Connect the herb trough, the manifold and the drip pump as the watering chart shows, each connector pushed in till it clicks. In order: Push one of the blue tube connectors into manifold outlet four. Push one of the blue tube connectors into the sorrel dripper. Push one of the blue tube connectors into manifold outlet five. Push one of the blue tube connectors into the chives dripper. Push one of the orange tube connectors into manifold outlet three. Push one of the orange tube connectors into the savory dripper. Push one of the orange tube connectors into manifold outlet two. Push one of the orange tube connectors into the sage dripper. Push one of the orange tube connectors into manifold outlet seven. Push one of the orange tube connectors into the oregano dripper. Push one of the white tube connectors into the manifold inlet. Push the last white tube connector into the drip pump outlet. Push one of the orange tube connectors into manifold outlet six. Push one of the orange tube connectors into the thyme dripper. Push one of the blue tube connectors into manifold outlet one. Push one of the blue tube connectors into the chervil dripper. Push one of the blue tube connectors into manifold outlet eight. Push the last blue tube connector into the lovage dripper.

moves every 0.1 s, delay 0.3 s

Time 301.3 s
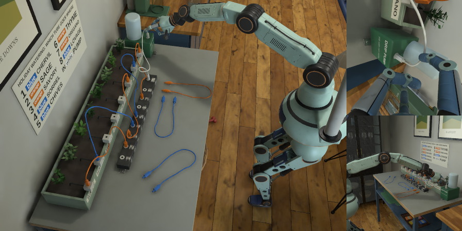C551 R476766624426561527450422538060t500526609i539522646m461522647e589703559

R514509474474522505500
R513509475475522505500
R513510475475522505500
R513510475474522505500
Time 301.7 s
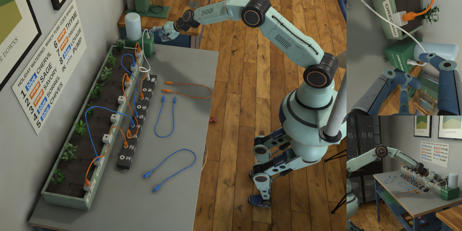C551 R483769612429565527476442578061t500526610i539522646m461522647e591690553

R513509475475522505500
R513509474475522505500
R513510475475522505500
R513510476475522505500
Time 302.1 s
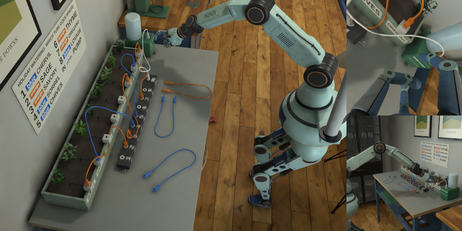C551 R488773601432570524509475596061t500526610i539522646m461522647e593684548

R514510475474522505500
R514509474474522505500
R513510474475523505500
R513509475475522505500
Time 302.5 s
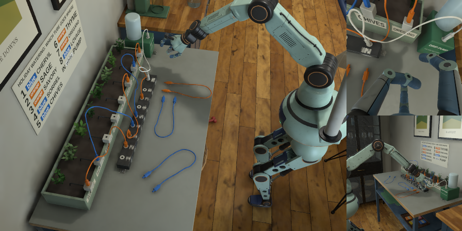C551 R494777590434573520542514590061t500526610i539522646m461522647e594679544

R513510475475522505500
R513510475475522505500
R513511475475522505500
R513513476475522505500
